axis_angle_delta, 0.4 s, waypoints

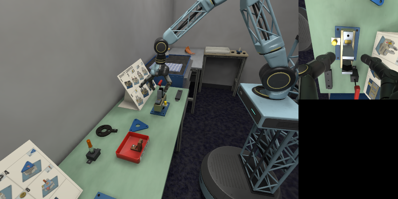R 699 -5 1048, 4 0 -100, 99 -13 4, 58, tips 0 -41 176, 30 124 157, 0 40 178, -30 124 157. Camera 573 858 1511, 19 -82 -53, -98 -20 -4

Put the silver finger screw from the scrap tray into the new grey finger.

position: 0.0 0.0 2.1; rotation: 0.47 0.80 0.38 0.1; gripper: 6.0; thumb: 0.0 -0.1 0.0; index: 0.0 0.1 -0.1; middle: 0.0 0.1 0.0; ring: 0.0 0.0 0.0
